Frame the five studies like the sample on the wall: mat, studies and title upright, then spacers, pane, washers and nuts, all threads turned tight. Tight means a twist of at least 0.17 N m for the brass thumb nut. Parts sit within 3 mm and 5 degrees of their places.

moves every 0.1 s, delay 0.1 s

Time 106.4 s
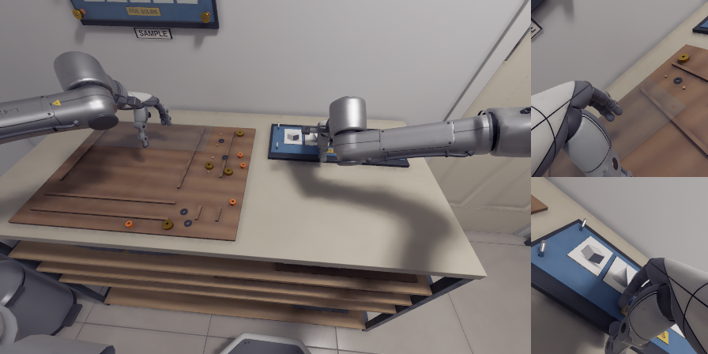C548 R543622385500600500509500600012t516530623i518571624m507546580r489544571e613546312 L420602386500600500480500402089t510502634i526396635m507397636r489456571e358547291

R534493509
R532496508
R522498505
R511499502
hold
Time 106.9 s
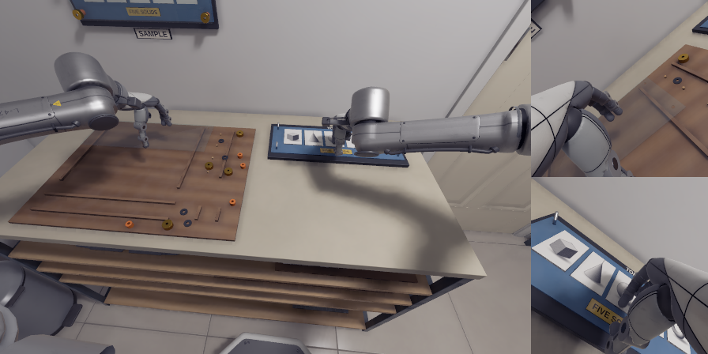C548 R555619389500600500508500600012t516530623i518571624m507546580r489544571e619544307 L419602386500600500480500402089t510502634i526396635m507397636r489456571e358547291

R501499499
hold
hold
R501494499
R500488499e498491501
R500479499e499486500
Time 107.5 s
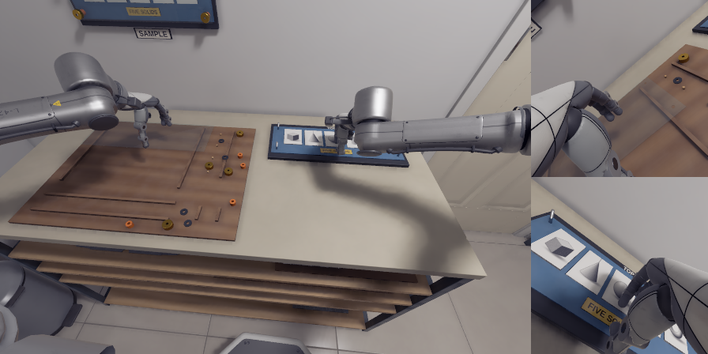C548 R556618389500600500509500600012t516530623i518571624m507546580r489544571e620544307 L420602386500600500480500402089t510502634i526396635m507397636r489456571e358547291

R500473499e501483498
R501476499e501486498
R500484499e500491499
R501492499
hold
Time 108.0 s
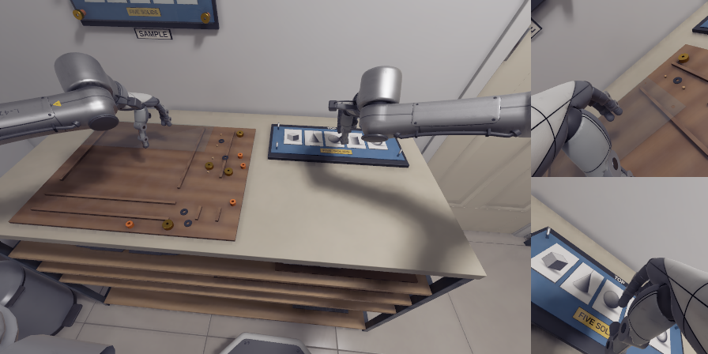C548 R556608389500600500508500600012t516530623i518571624m507546580r489544571e620536306 L420602386500600500480500402089t510502634i526396635m507397636r489456571e358547291

hold
hold
Ri500501501m500501501
R500499499t498493506i499510508m499501510
Rt495479512i501524512m498515537
Rt493466510i504534509m498538550
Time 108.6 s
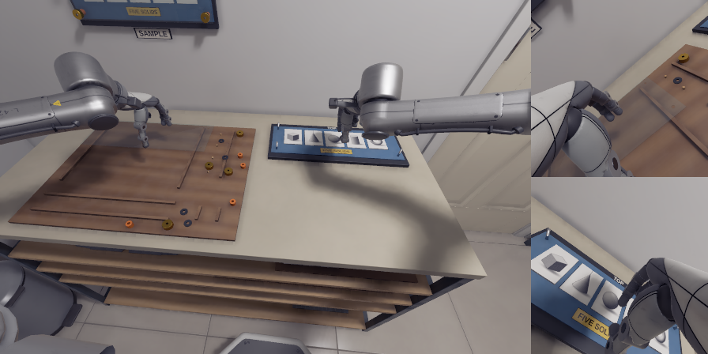C548 R556607389500600500509500600019t515527626i517578630m506547586r489544571e620536306 L420602386500600500480500402089t510502634i526396635m507397636r489456571e358547291

Rt494469504i507528502m499560542
Rt497480499i506513499m501545520
Ri505506499m502527503
Rt499496499m502513499
hold
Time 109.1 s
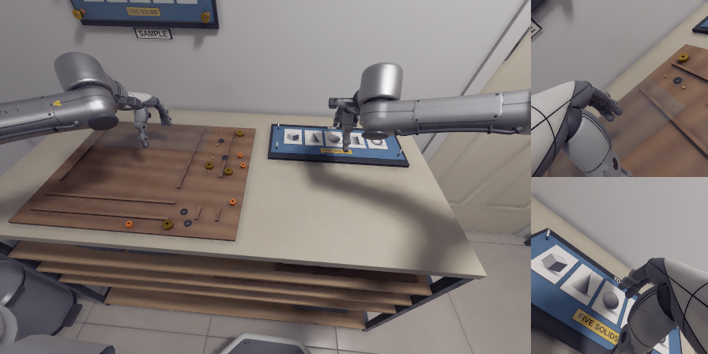C548 R556607389500600500509500600101t509492633i525611635m506606636r489544571e620536306 L420602386500600500480500402089t510502634i526396635m507397636r489456571e358547291

R500499498t501503500i500497500m500497500
R495499495t501508500i500493500m500490500
R487499490500499500500t502511501i500491500m500488500
R474499482t502511500i500490500m500489500
R464499476500499500500t502510500i500490500m500489500
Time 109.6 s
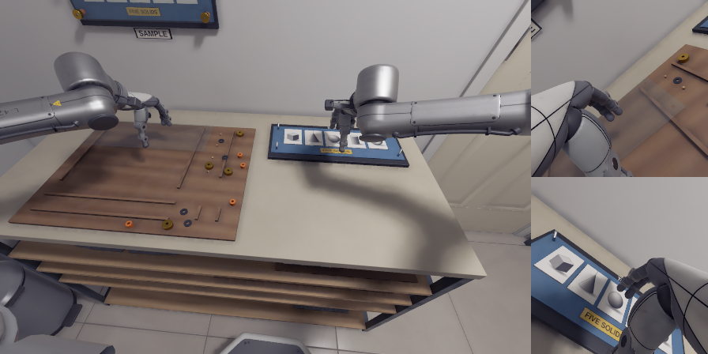C548 R552607386500600500508500600086t510500634i526604635m507601635r489544571e620536306 L419602386500600500480500402089t510502634i526396635m507397636r489456571e358547291

R458499472500499500500t502511500i500489500m500489500e484502513
R456500470500498500500t502510500i500489500m500489500e480501515
R456500470t502511500i500489500m500489500e478502516
R456499470500498501500t502511500i500489500m500489500e475501516
R456499470t502510500i500489500m500489500
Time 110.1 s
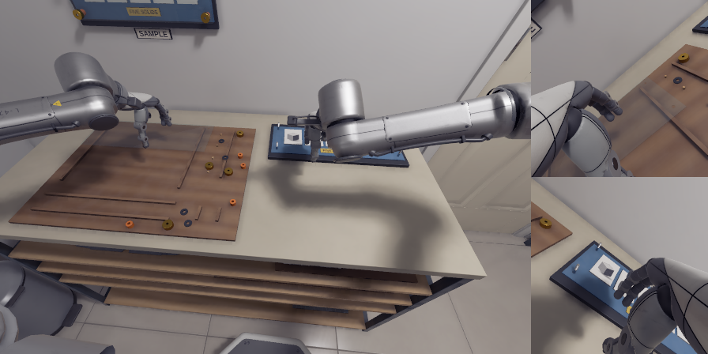C548 R529607372500600500506500600053t513516634i526586635m507583635r489544571e611537313 L420602386500600500480500402089t510502634i526396635m507397636r489456571e358547291

R456499470499499500500t501509501i500489500m500490500
R456499471499499500500t501508501i500493500m500495500
R456500471500498500500t500502500i500495500m500497500e463502517
R456500470500498500500t500503500i500497500e460501516
R456499470t500502499i500499500m500498500e459502515
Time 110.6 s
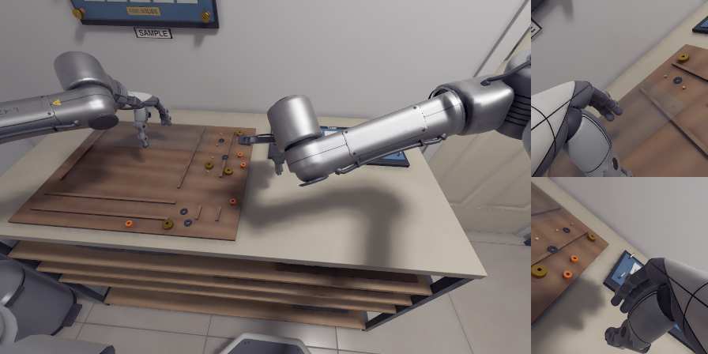C548 R505607356500600500503500600030t515527634i526574635m507573635r489544571e595538322 L420602386500600500480500402089t510502634i526396635m507397636r489456571e358548291

R456499470500498500500t500507499i500498499m500497499r500500497e458504513
R457500471t500502500i500499500m501500500r500500501e454504510
R459505472t500502500i500498500m500499500r500500501e454507508
R462509474500499500500t500498501i500501501m500501501e459510507
R475512482i500500501e472512504
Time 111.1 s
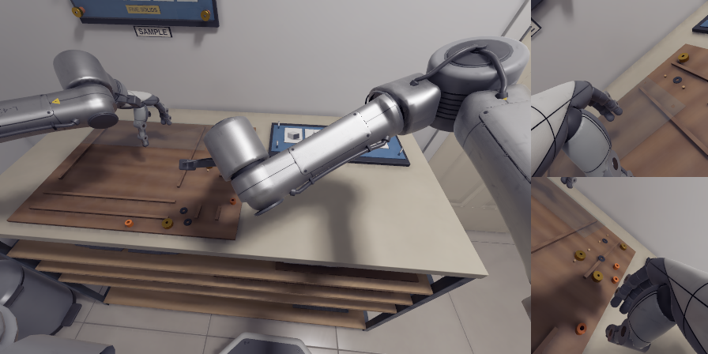C548 R482608341500600500501500600024t515531634i525571635m507571635r489544571e571539328 L420601386500600500480500402089t510502634i526396635m507397636r489456571e358547291

R490514491500499501500i500501500m500501500e487511501
R498510497e497509500
hold
hold
R501497500500500500500
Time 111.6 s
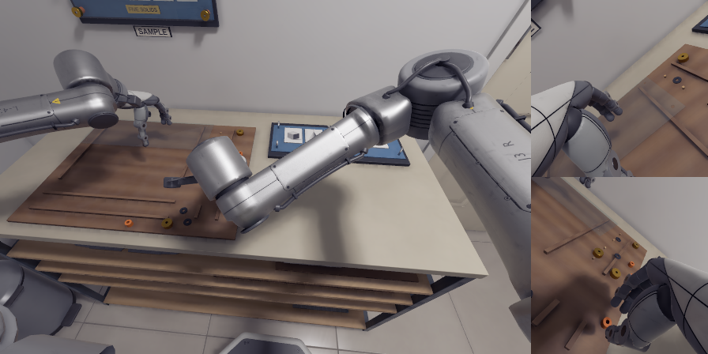C548 R477612338500600500500500600026t515529635i526572635m507572635r489544571e563543329 L420601386500600500480500402089t510502634i526396635m507397636r489456571e358547291

hold
hold
R501505500
R502512500
R502517500
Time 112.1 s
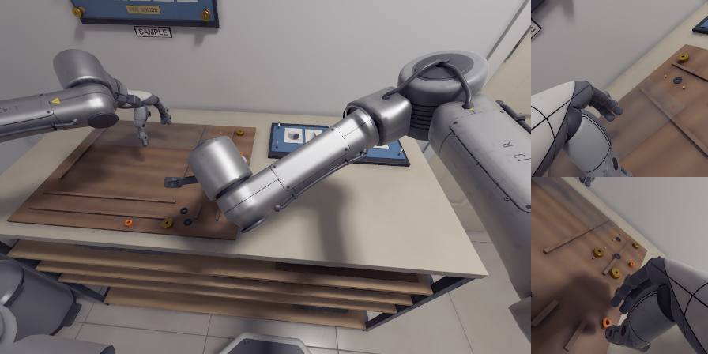C548 R478614338500600500500500600026t515529635i526572635m507572635r489544571e563543329 L420601386500600500480500402089t510502634i526396635m507397636r489456571e358547291

R501517499t501503500i500498500m500498500
R501513499t501506500i500495500m500495500
R501507499t501506500i500492500
R501503499t501505500i500495500m500495500
Rt501505500i500495500m500495500
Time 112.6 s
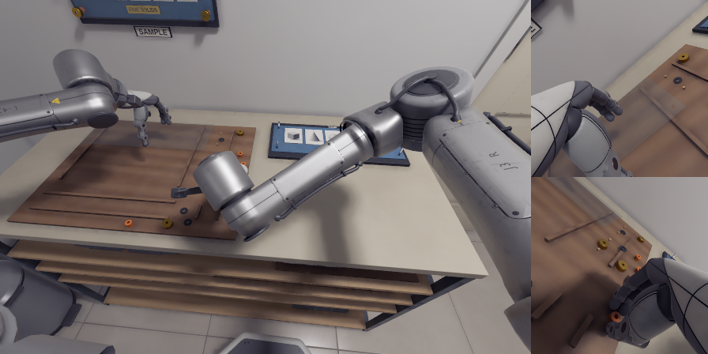C548 R478621338500600500500500600016t516535635i526566635m507567635r489544571e563549329 L420601386500600500480500402089t510502634i526396635m507397636r489456571e358547291

Rt500502500i500498500m500498500
Rt501505498i500497499m500498499r500500499
Rt501508498i499496499m500497499r500500497
Rt501507498m500497499
R501498499t500506498r500500497 L502499499t500498500i500502500m500501500
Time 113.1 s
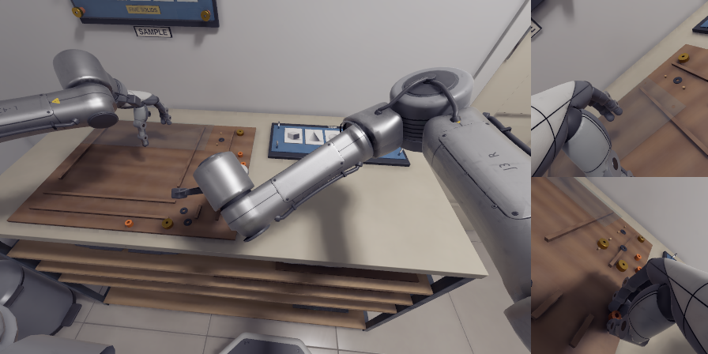C548 R478621339500600500500500600009t517538634i526564635m507564635r489544570e563549329 L420601386500600500480500402089t510502634i526396635m507397636r489456571e358547291

R501491499t500506498i499496499r500500497 L509499499t501495500i500505500m500504499
R502482499t500506499r500500497e501487501 L518500498t501492500i500508500m500508499
R510471504500501500500t500506499r500500497 L532501498t502490500i500510500m500510500
R521464510 L543502497t502490500i500511500m500511500
R535472516t500506498r500501497e536478494 L551504497t502489500i500511500m500511500
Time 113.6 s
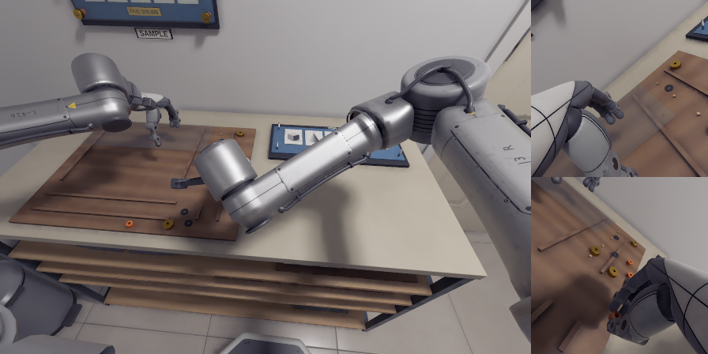C548 R481613340500600500501500600009t517538635i525563636m507563635r489544565e566545329 L430603386500600500480500402070t512492634i526406635m507406635r489456571e361550295

R545484521500501500500e545485491 L554503498t502489500i500511500m500511500
R549493523e548493488 L555503498t502490500i500511500m500511500
R550498524500501500500t500506498r500501499e549497486 L554502497t501491500i500511500m500511500e532514532
R550500524t500506498e547499484 L553503496t501491500i500505500m500510500e534513531
R550499524500501500500t500506498e544499482 L552504497t501492500i500505500m500505500e537514530
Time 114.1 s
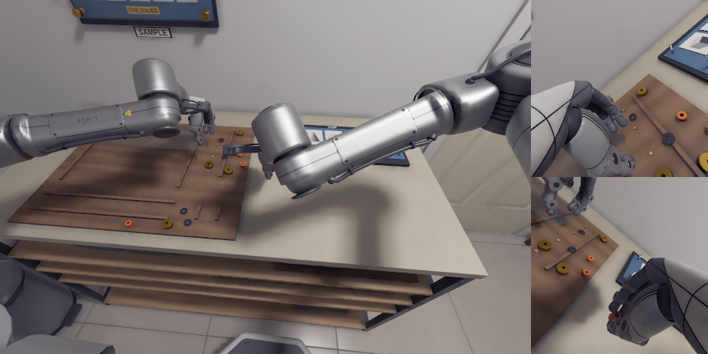C548 R504607352500600500502500600009t517539634i525563636m507563635r489545562e589537324 L457605385500600500480500402038t514477634i526424636m507423635r489456571e374560311

R550500523500502500500t500506499e542499480 L550510497t500498500i500504500m500504500e538518527
R550499524t500506499e539498479 L545513498t500498500e536517523
R549499524t500506499e536497478 L529515498500500500500t500499500
R549499524500501500500t500506498 L514514498t500493499i500503499m500504499r500500498
R549499523t500506498 L503509498t500499500i500501500m501500500r500500501
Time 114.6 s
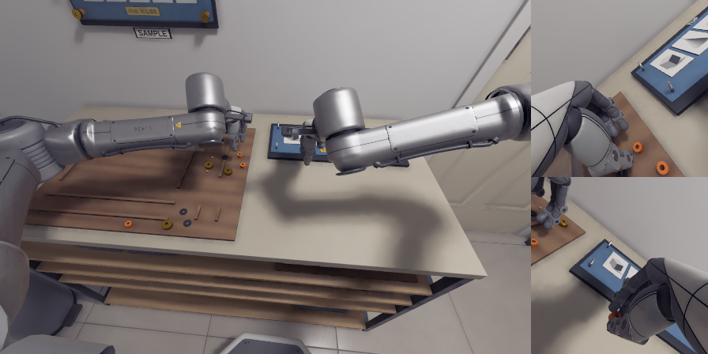C548 R530607365500600500504500600009t517538635i525563636m507563635r489545562e610536313 L478611384500600500480500402027t515472634i526428636m507429635r489456571e390567324

R549498524501502500500t499505498i500496499 L500503499m500499500r500500501
R550499524t499505498e522499481 Lt500502501
R550500524t499506498e519496482 Li500499500
R549499524500501500500t499506499
R549498523t499506499
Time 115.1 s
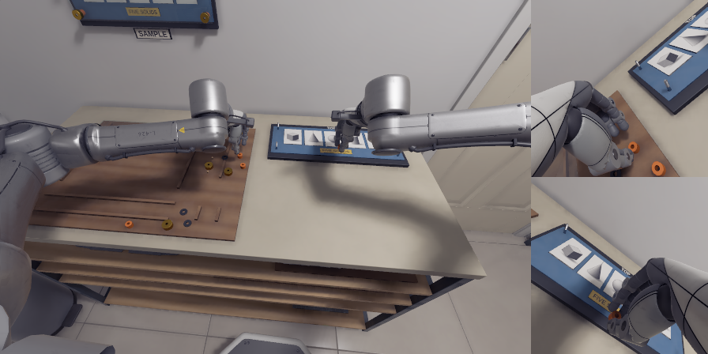C548 R556607379500600500506501600009t517538634i526563636m507563635r489545562e625534302 L479613384500600500480500402026t515471634i526429635m507428635r489456572e391569324

R549498524501501500500t499506498
R549499524501502500500t499506498
R549499524t499505498e505499494
R549499524t499505499e503498496
R549498524501501499500t499506498
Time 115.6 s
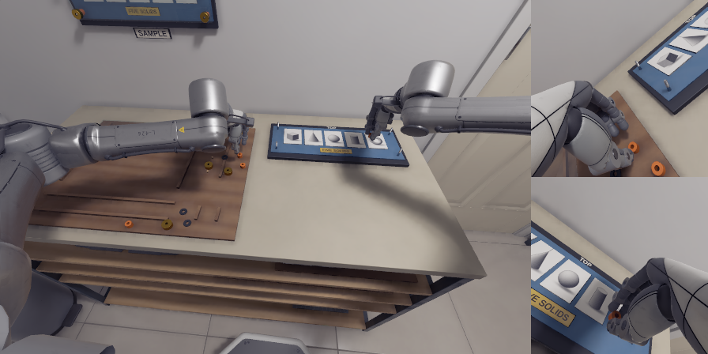C548 R583607392499600499508501600009t517538634i526563636m507563635r489545562e630534295 L479613384500600500480500402026t515471635i526428635m507428635r489456572e391569324

R549499523t499507498i499496498m500497499
R547499522500502499500t500507498
R544499521t499507498
R533498517501501500500t499507498
R521498511t499507498
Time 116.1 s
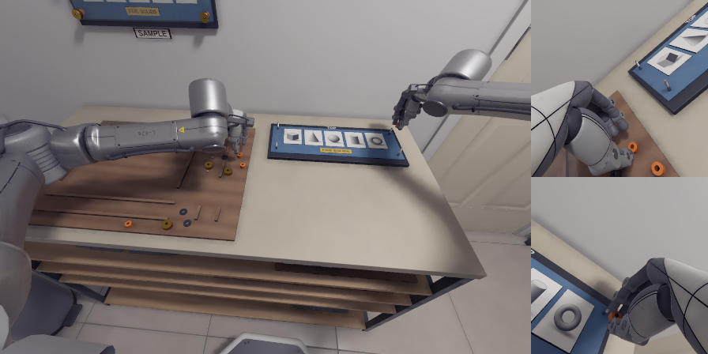C548 R608607404500600499510501600008t517538634i526563635m507563635r489545562e630535295 L479613384500600500480500402026t515471635i526428635m507428635r489456572e391569324

R509498504t499507498
Rt499507498
R499499499t499507498
Rt499507498
Rt499507498
Rt499507498
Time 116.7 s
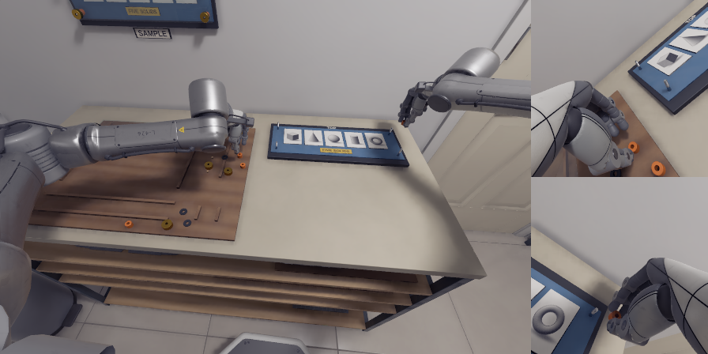C548 R612607407500600500510500600008t517538634i526563635m507563635r489545562e630536296 L479613384500600500480500402026t515471635i526428635m507428635r489456572e391569324

Rt499507498 L499499499
R498499498t499507498i499496499e496498505 L498499499
Rt499507498
Rt499507498
Rt499507498
Rt499507498
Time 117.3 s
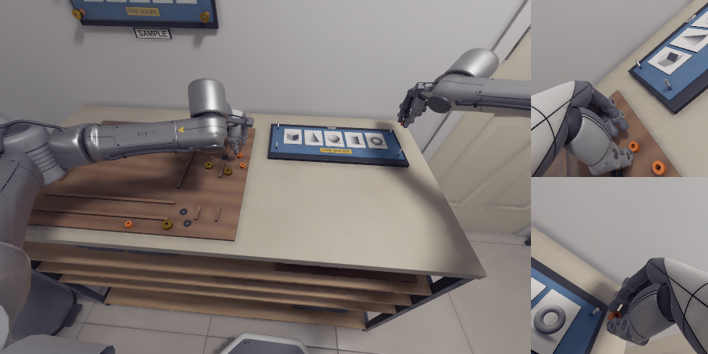C548 R611607407500600500510500599008t517538634i526563635m507563635r489545562e629535296 L478613384500600500480500402026t515471635i526428635m507428635r489456572e391569323

Rt499507498 L500502499
R499498499t499507498 L500508499
Rt499507498 L500514499
Rt499507498 L499518499
Rt499507498 L499516499t501495500i500503500m500503500
Rt499507498 L499510499t501494500i500507500m500507500
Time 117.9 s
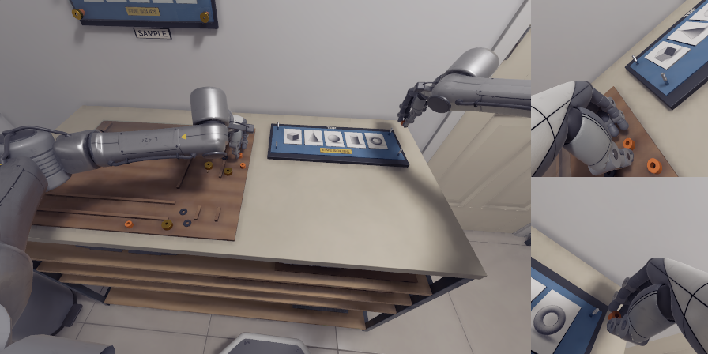C548 R611607407500600500510500600008t517538634i526563635m507563635r489545562e629535296 L478619384500600500480500402026t515471635i526428635m507428635r489456572e391572323

Rt499507498 L500505499t501494500i500505500m500510500
Rt499507498m500497498 Lt501495500i500505500m500505500
Rt499507498 Lt501495500i500505500m500504500
Rt499507498 Lt501494498i500503499m500501499r500500499
Rt499507498 Lt501490497i499504499m500503499r500500497
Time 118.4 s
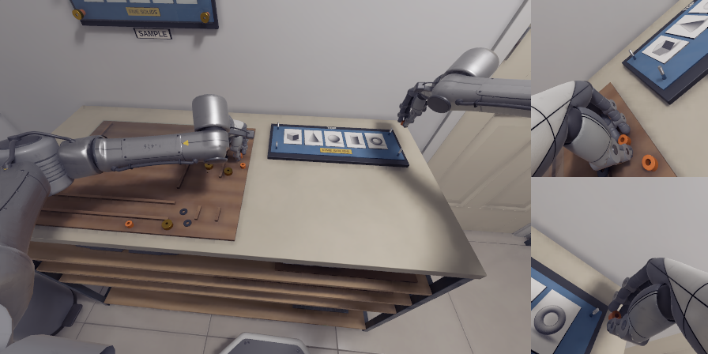C548 R611607407500600500510500600008t517538634i526563635m507563635r489545562e629535297 L478621384500600500480500402013t516465635i526436636m507437635r489456572e391574322

Rt499507498 Lt501490497i499504499m500504499
Rt499507498m499497499 Lt501492498r500500497
R496499501t499507498 L499496499t500493499r500500497
R491499505t499507498 L499490499r500500497
R487502508500499500500t499507498 L502479502t500493498r500500497
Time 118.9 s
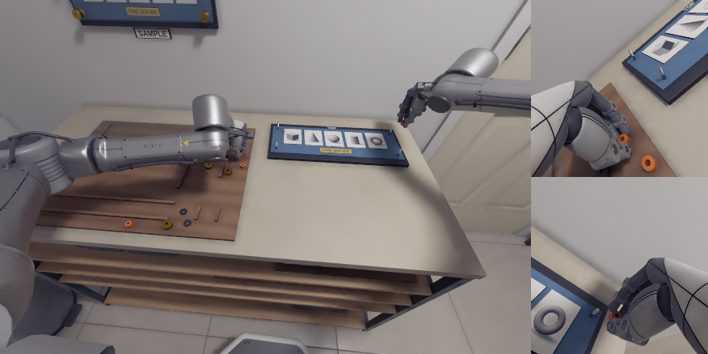C548 R611607407499600500510500599008t517538634i526563635m506563634r489545562e629535297 L478621384500600500480500402008t516463634i525438636m507439635r489456568e391574322

R488505507t499507498 L506468507t500493498i500503499r500499497
R492506504500499499500t499507498 L514467515500499500500t500495498i500502499m500502499
R496503501t499507498 L524476525500497500500t500496499r500499499e531484521
Rt499507498 L531486532500497500500t500496499e542491523
Rt498507498i499495499 L533493535501497500500t500495499i499503499r500500501e546497521
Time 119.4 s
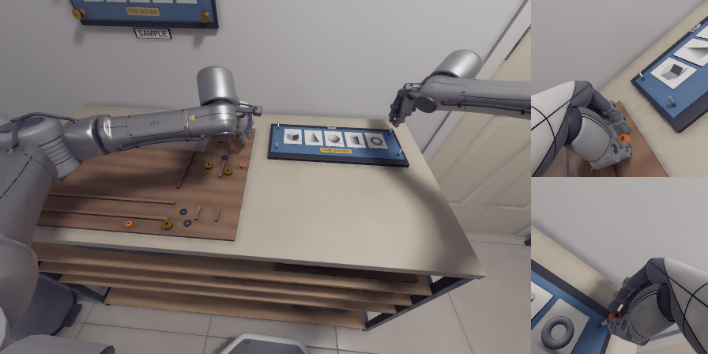C548 R606609410500600500509500600008t517538634i526563635m506563634r489545562e626537301 L484609391500600499482499402009t516463634i526437635m507438635r489455564e398567328

Rt498507499 L533498535501496500500t500493498i499504499m500503498e548500518
Rt498507498 L533499535501496500500t500493498r500500499e550498516
Rt498507498 L532500535501497500500t500494498e550497513
Rt498506498i499496499m501498500 L531501533501497500500t500494498r500499499
R499498499t498505498m501499500 L525503527502497500500t500493498r500499499
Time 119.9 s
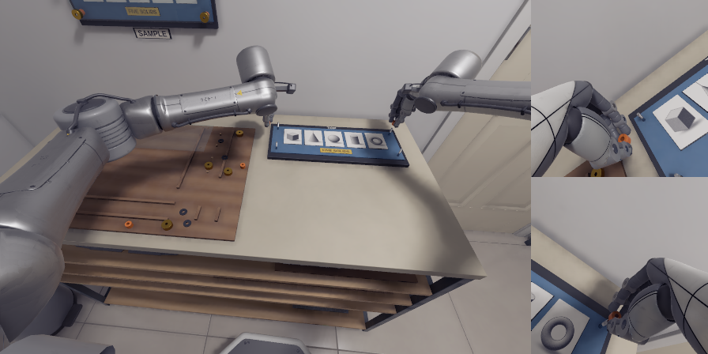C548 R606610410500600500509500600008t516538635i526562636m506563634r489545562e626537300 L502607410500600499488499401008t516463634i526438635m507439635r489455563e423564337

Rt498505499i500497499r500500501 L516505517t500493498
Rt499505499 L507504508t500493498
Rt499505499r500500502 L501502502501499499500t500493498
Rt499505498i499498499r500499502 L499500500t500493498
Rt499504499m500499500r500499502 L499499499501500500500t500493498
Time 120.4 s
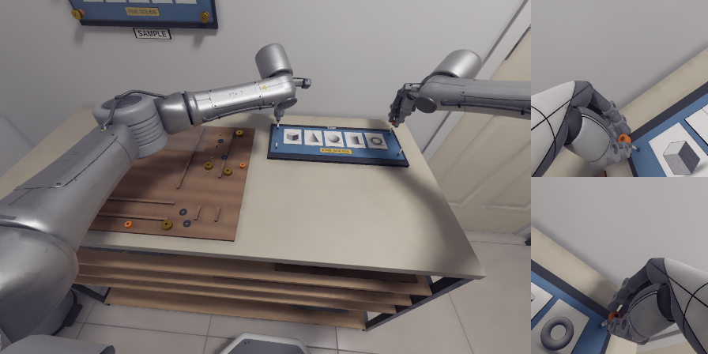C548 R606610410500600500509500600009t516538635i526562636m507563635r489545563e626537300 L510609419500600499491499400008t516463634i526438635m507439635r489454562e435564339

Rt499503499r500499502 Lt500493498
Rt499505498 Lt500493498
Rt500506498m499498499 Lt500493498
R499500498t500506498r500500499 L498501499t500493498
R498503498t500507499i499496499m500497499 L498505498t500493498
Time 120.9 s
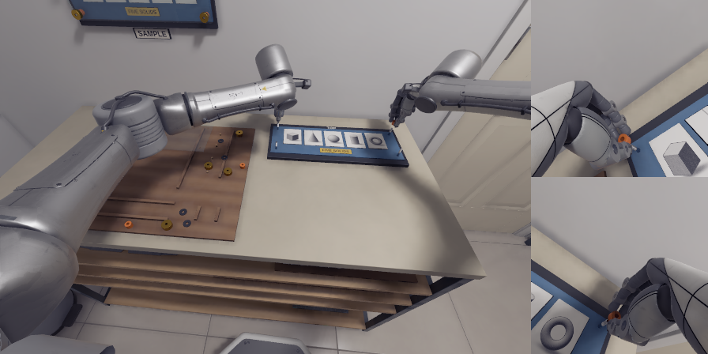C548 R606610410500600500509500600009t516538634i526563636m507563636r489544566e626537300 L510609419500600500491500400008t516463634i526438635m507439635r489454562e435565339

R498505498t500507499m500497499r500501498 L498507498499500499500t500493498
R498506499501500501500t499507498i499495499r500501498 L499506498t499493498
R499505499t499507498r500501498 L498505499t499493498
R500505498500500500500t499505498i500496499m500498499 L499505499t499493498
R499503498t499504499i500497499m500499499r500500501 L499504499t499493498
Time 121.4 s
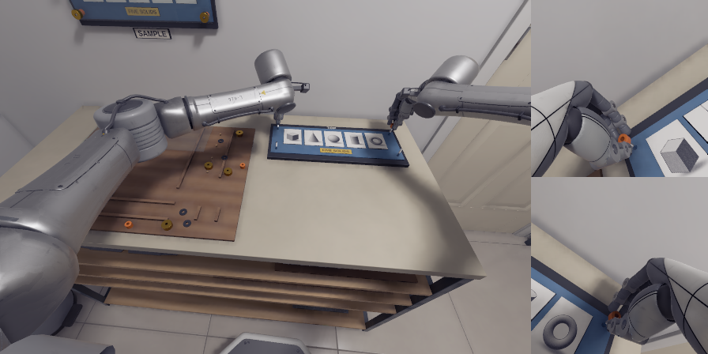C548 R606612410499600500509500600008t517538635i526563636m507563635r489545563e626539300 L509612418500600499491499400008t516463634i526438635m507439635r489454562e435566339

Rt499503499r500499502 Lt499493498
Rt499503499i499498499r500499503 Lt499493498
Rt499504499m500499500 Lt499493498
Rt500505499 Lt499493498
Rt500507498i499497499m500498499 Lt499493498
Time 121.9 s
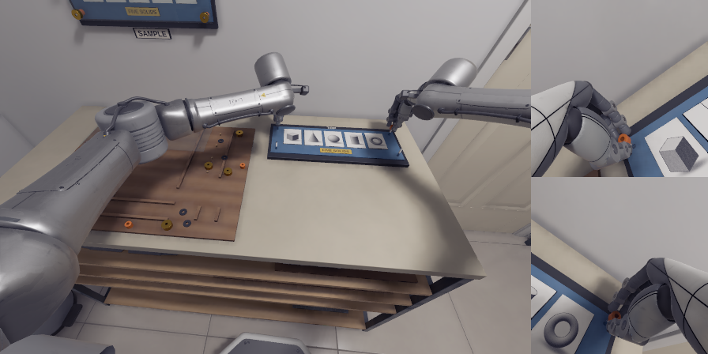C548 R606614410500600500509500600009t516537635i526563636m507563635r489544566e626539300 L509614418500600499491499400008t516463634i526438635m507439635r489454562e435567339

R499499499t500506498i499496499r500500499 Lt499493498
R499503499t500506498 L499503499t499493498
R499508499t499505498 L499508499t499494498
R499511499t499507498r500501499 L499512499t499494498
R499512499t500505499 L499512499t499495499i499503499m500502500
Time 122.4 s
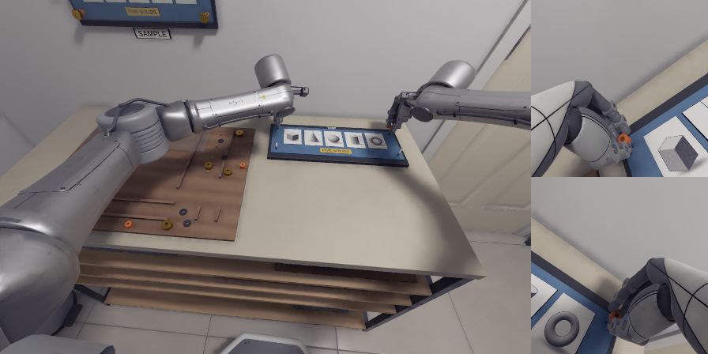C548 R606615410500600500508500600009t516538634i525563636m507563635r489544565e626540301 L509615419500600499491499400008t516463634i526438635m507439635r489454562e435568338

R499510499t500502500i500499500m500499500r500500499 L499510498t500498500i500501500m500501500
R499506499t500499500i500501500m500501500r500499501 L499506498t500499500i500499500m500499500
Rr500499501 Lt500500499
Rt500499500i500501500m500501500 Lt500501500i500499500m500499500
Rt500499500i500501500m500502500 Li500498500m500499500
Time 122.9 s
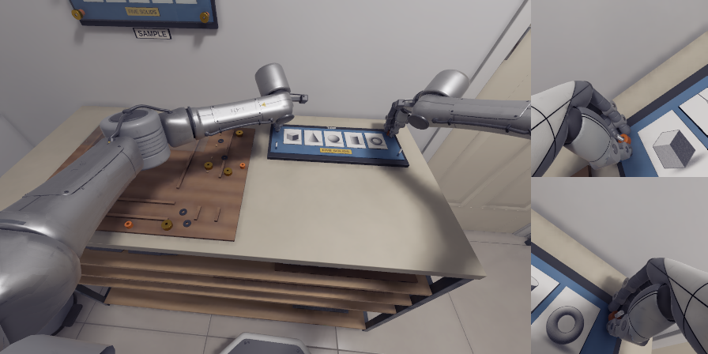C548 R606620410500600500509500600011t516537635i526564636m507564635r489544565e626543301 L509620418500600499491499400010t516464634i526437635m507438635r489454562e435571338

R498498499t500497500i500504500m500504500 Lt499503500i500496500m500497500
R498493499t499494500i500507500m500507500r500500502 L499494499t499507500i500491500m500491500r500501503
R499486499t499494499i500507499r500499504 L499487499t499509500i500490500r500501505
R499476498r500499505 L499477499t499505500i500494500r500502507e501486503
R499470498t500498500 L498471499t500501500i500499500e501483504
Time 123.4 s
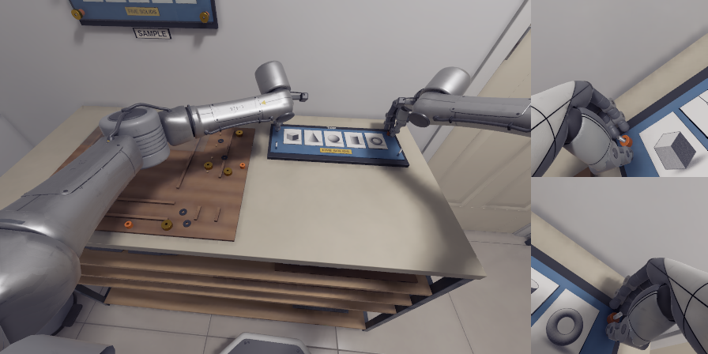C548 R606618410500600500508500600022t515532634i526570636m507570635r489544567e626542301 L509618418500600499491499400024t515470634i526429635m507430635r489455565e435570338

R499473498r500500502 L499474499r500501504e502485503
R499481499r500500501 L499482499t500499500
R499491499 L499490499t500499500i500501500
hold
hold
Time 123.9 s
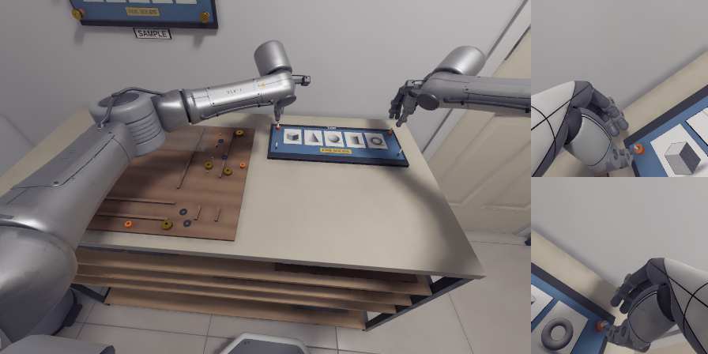C548 R606607410500600500509500600026t515530634i526572635m507571635r489543571e626536300 L509607418500600499491499400027t515471634i526428635m507428635r489457571e435563339

R499498499
B494506500
B484517500
B473528499
B465535499
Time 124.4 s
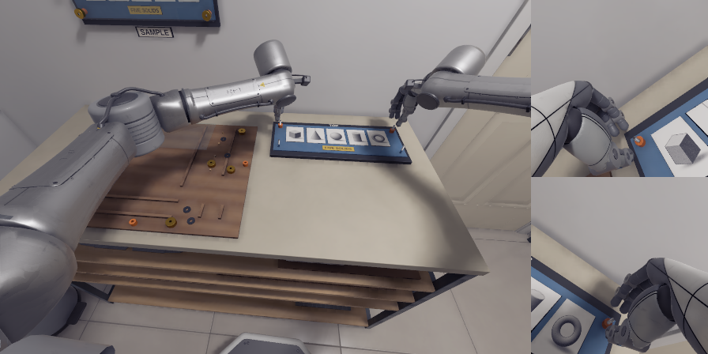C548 R605608409499600500508501600026t515530634i526572635m507571635r489543571e626536299 L508608418500600499491499400026t515470634i526428635m507428635r489457571e434563339

B461540499
B461540500
B465536500
B473528500
B483518499
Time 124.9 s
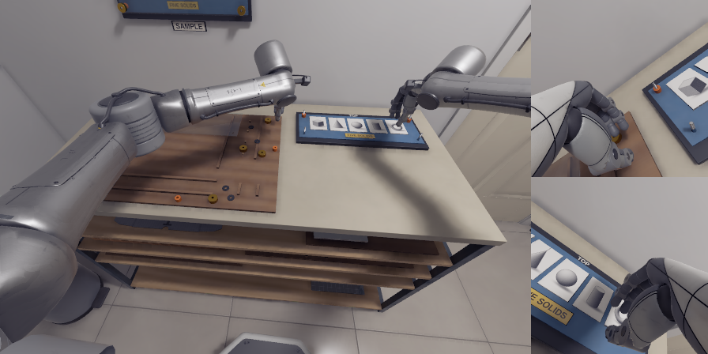C548 R606607410500600500509500600026t515530634i526572635m507571635r489543571e629536301 L510607419501600499491500400026t515470634i526429635m507428635r489457571e437563341

hold
hold
hold
hold
hold
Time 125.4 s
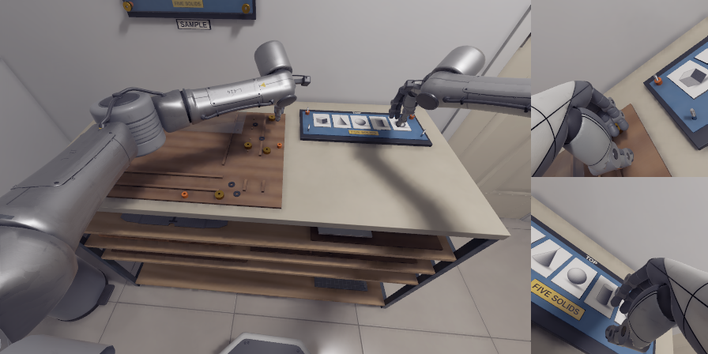C548 R606608410499600500509500600026t515530634i526572635m507571635r489543571e626536299 L509608418500600499491499400026t515470634i526429635m507428635r489457571e434563339

hold
hold
hold
hold
L499499499
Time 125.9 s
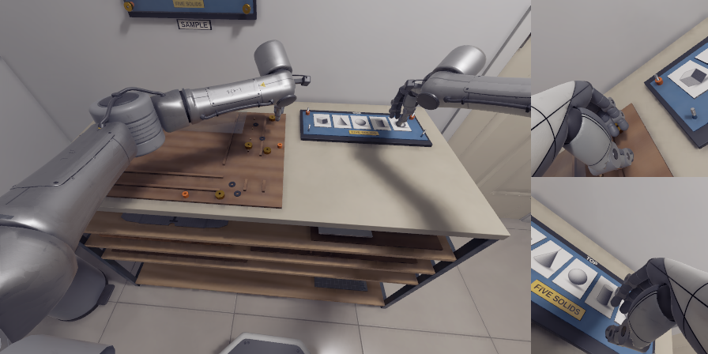C548 R606607410500600500509500600026t515530634i526572635m507571635r489543571e626536299 L509607418500600499491499400026t515470634i526429635m507428635r489457571e434563339

hold
R493498498 L493498496
R485499497 L486498492
R471499495 L474497486500501500500
R457498492 L462496481500502500500
R448498491 L453496477500503500500
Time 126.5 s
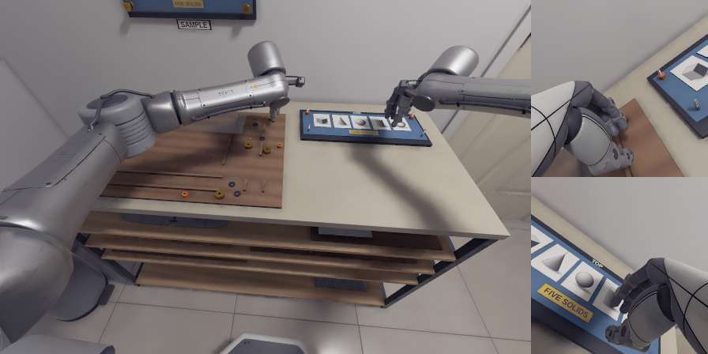C548 R600607409500600500509500600026t515530634i526572635m507571635r489543571e626536300 L504607415500600500491500400026t515470634i526429635m507428635r489457571e427564338

R446499491e485500514 L450495475500503500500e447499485
R446499491e482499516 L450496474499502500500e448496482
R446499491e480502518 L451496474499502500500
R445499491500500500500e479504518 L450496474499503500500
R445499491e476503519 L450495474499503500500
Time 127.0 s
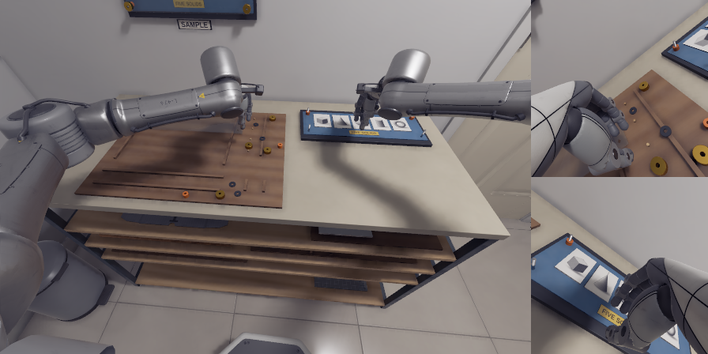C548 R572607405500600500509500600026t515530634i526572635m507571635r489543571e620536306 L479605403500600501486501401026t515470634i526429635m507428635r489457571e399564330

R445499491e474502519 L450495474499502500500
R446499491e471502520 L450495475499502500500
R446499491500501500500 L452496475499503501500
R447499491 L453496475
R447500491 L462496480500502500500
